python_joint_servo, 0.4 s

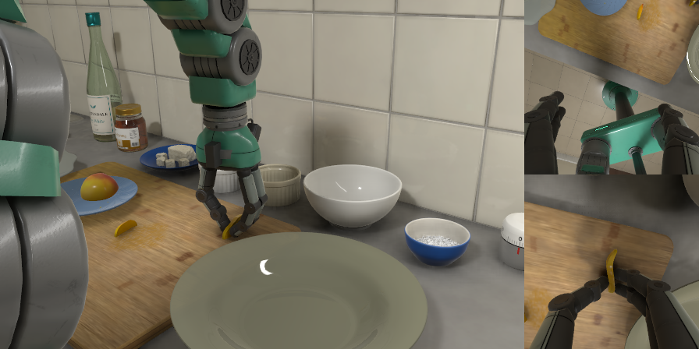R joints 39 7 -23 21 44 25 84, 579 -353 37, 0 0 -100, -46 -89 0, 5, tips 0 -12 145, 12 10 147, -12 10 146. L joints -29 3 -2 19 5 32 96, 435 -31 250, 0 0 -100, -40 -91 0, 126, tips 0 75 145, 12 -74 147, -12 -74 147. Camera -93 -395 377, 93 -1 -37, -2 -100 -3
right.servo_j([0.677, 0.123, -0.400, 0.358, 0.763, 0.432, 1.469])
right.gripper.move(0.005)
right.move_thumb(0.000, -0.012, 0.145)
right.move_index(0.012, 0.010, 0.147)
right.move_middle(-0.012, 0.010, 0.146)
left.servo_j([-0.501, 0.053, -0.041, 0.325, 0.082, 0.561, 1.678])
left.gripper.move(0.126)
left.move_thumb(0.000, 0.075, 0.145)
left.move_index(0.012, -0.074, 0.147)
left.move_middle(-0.012, -0.074, 0.147)

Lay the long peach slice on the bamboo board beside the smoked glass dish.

right.gripper.move(0.014)
right.move_thumb(0.000, -0.017, 0.145)
right.move_index(0.012, 0.015, 0.147)
right.move_middle(-0.012, 0.015, 0.146)
